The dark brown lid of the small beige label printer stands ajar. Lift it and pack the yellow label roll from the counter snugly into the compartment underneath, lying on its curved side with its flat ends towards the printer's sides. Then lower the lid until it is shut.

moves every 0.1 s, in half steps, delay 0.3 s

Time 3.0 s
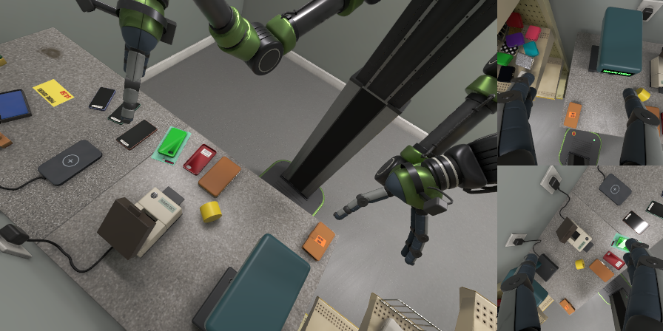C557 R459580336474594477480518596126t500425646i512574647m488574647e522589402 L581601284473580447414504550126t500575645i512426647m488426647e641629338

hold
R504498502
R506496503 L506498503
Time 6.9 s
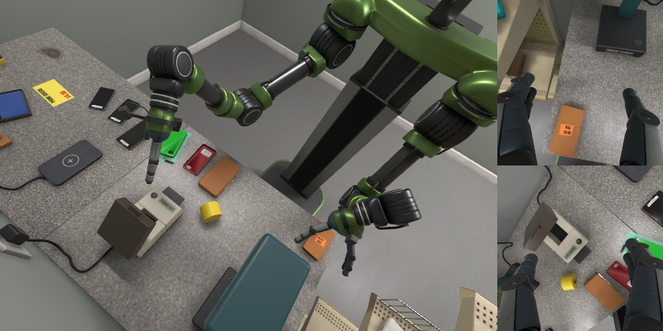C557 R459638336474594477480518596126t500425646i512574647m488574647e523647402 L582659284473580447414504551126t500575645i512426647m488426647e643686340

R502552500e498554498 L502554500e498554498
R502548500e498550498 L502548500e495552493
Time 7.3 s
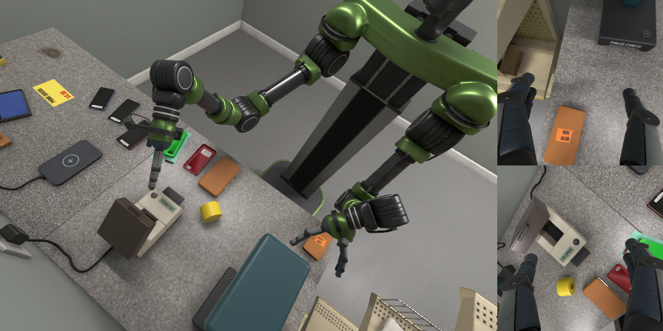C557 R459647336474594477480518596126t500425646i512574647m488574647e523656402 L582668284473580447414504551126t500575645i512426647m488426647e642695339

L502516502
hold
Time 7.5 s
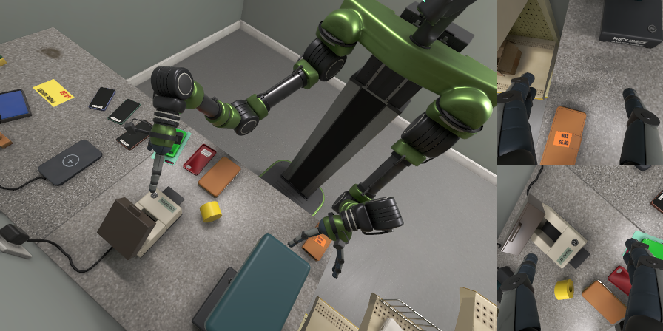C557 R459650336474594477480518596126t500425646i512574647m488574647e522660402 L582671284473580447414504551126t500575645i512426647m488426647e642699339

R504502502
hold
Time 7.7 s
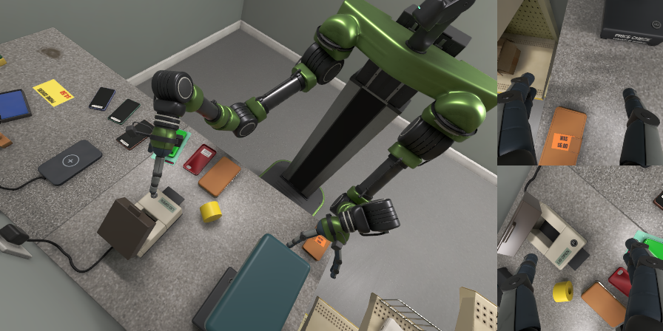C557 R459652336474594477480518596126t500425646i512574647m488574647e522662402 L582673284473580447414504550126t500575645i512426647m488426647e641701338

hold
hold
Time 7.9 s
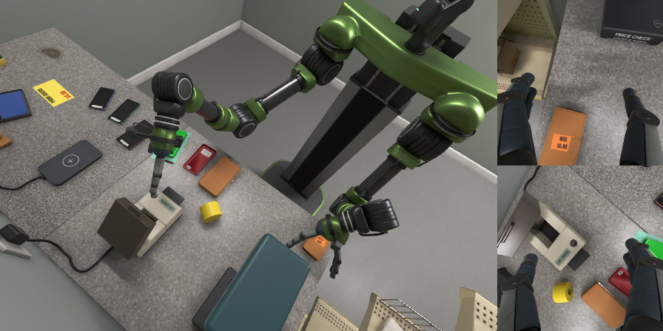C557 R459652336474594477480518596126t500425646i512574647m488574647e522662402 L582673284473580447414504550126t500575645i512426647m488426647e641701338

hold
R497510494
R491522485
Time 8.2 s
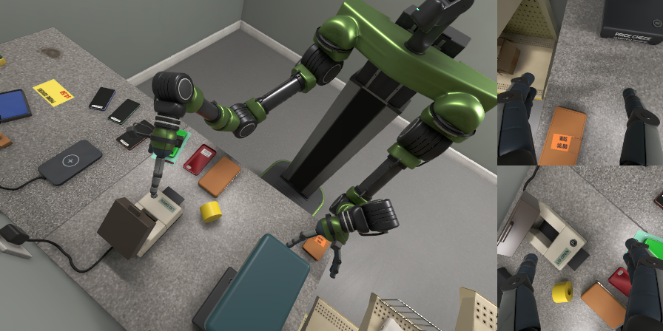C557 R459652336474594477480518596126t500425646i512574647m488574647e522662402 L582673284473580447414504551126t500575645i512426647m488426647e641701338

R484542474
R480556464498498502500
R474560459
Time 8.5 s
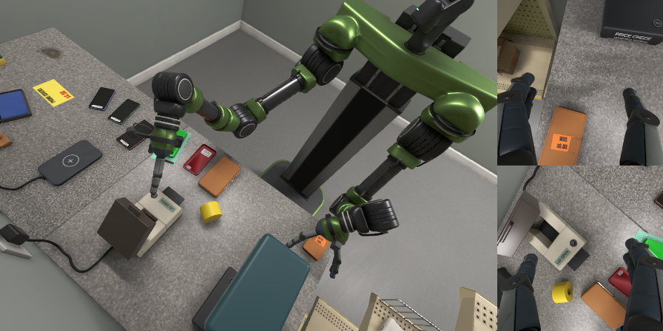C557 R459654335474594477480518596126t500425646i512574647m488574647e522662402 L582673284473580447414504551126t500575645i512426647m488426647e642701338

R472552457
R472522457500500500500
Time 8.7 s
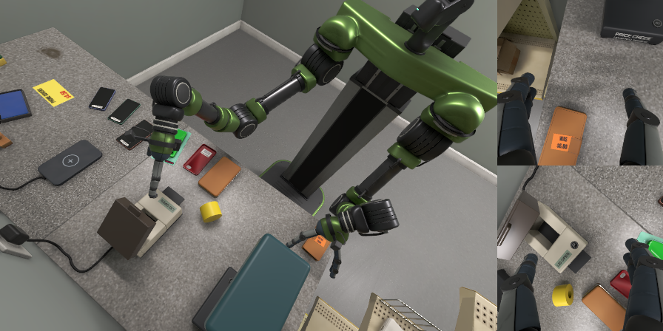C557 R457657333474594477480518596126t500425646i512574647m488574647e523663401 L582673284473580447414504551126t500575645i512426647m488426647e642701338

R472494457
R471466453500502500500
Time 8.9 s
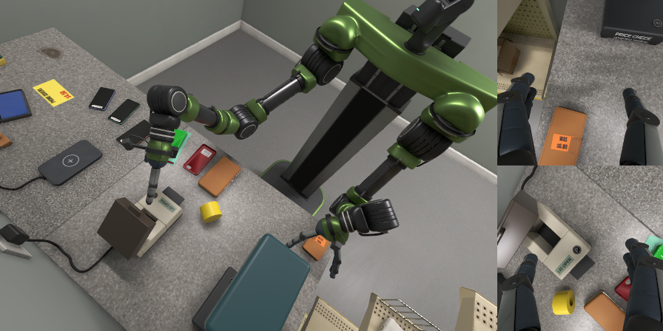C557 R455662330474594476479519596126t500425646i512574647m488574647e523663401 L582673284473580447414504551126t500575645i512426647m488426647e642701338

R469454449
R466452442500504500500
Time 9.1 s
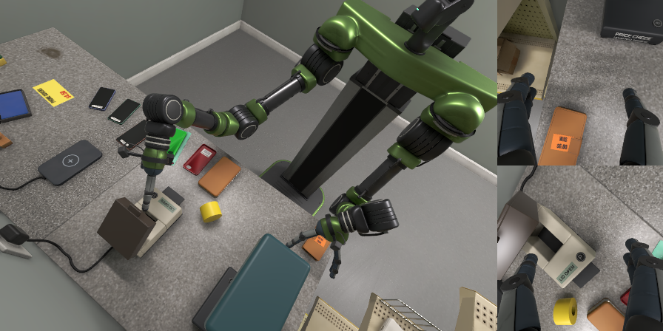C557 R453664326474594476480519596126t500425646i512574647m488574647e523659399 L582673284473580447414504551126t500575645i512426647m488426647e642701338

R464458440
R467468448
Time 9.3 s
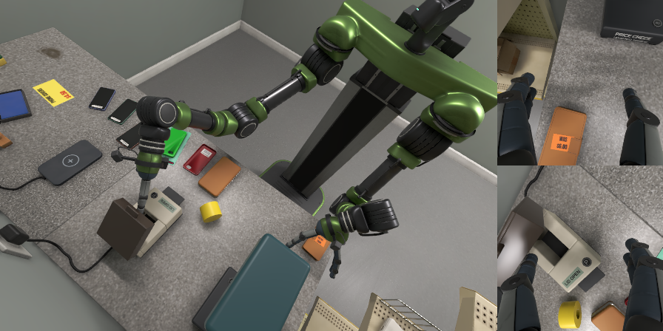C557 R450661323474594477480519596126t500425646i512574647m488574647e521653397 L582673284473580447414504551126t500575645i512426647m488426647e642701338

R474478459
R486488477
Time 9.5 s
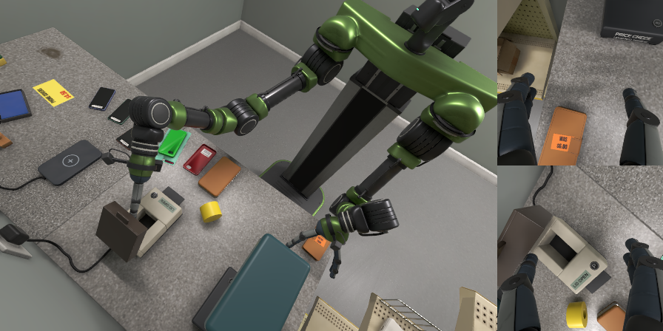C557 R447658318474594477481518596126t500425646i512574647m488574647e519644394 L582673284473580447414504551126t500575645i512426647m488426647e642701338

hold
R500496498
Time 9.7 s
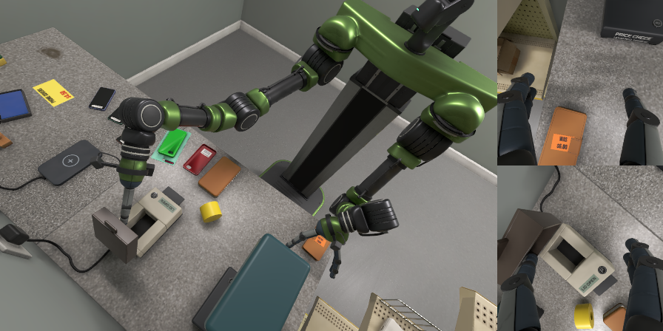C557 R444655313475594478481518597126t500425646i512574647m488574647e519636392 L582673284473580447414504550126t500575645i512426647m488426647e642701338

hold
hold
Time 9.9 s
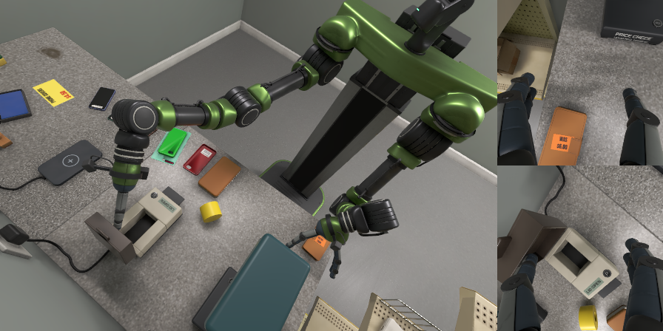C557 R443655311474594477481518597126t500425646i512574647m488574647e518633392 L582673284473580447414504551126t500575645i512426647m488426647e642701338

hold
R511496513t500508500i500492500m500492500
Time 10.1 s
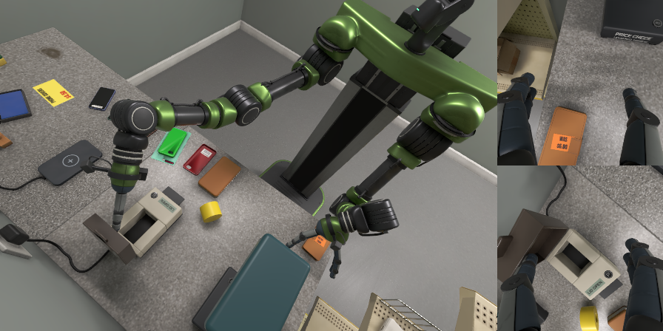C557 R442655311474594477481518597126t500425646i512574647m488574647e518632392 L582673284473580447414504551126t500575645i512426647m488426647e642701338

R522494524t500512500i500488500m500488500
R546494541t500511500i500489500m500489500
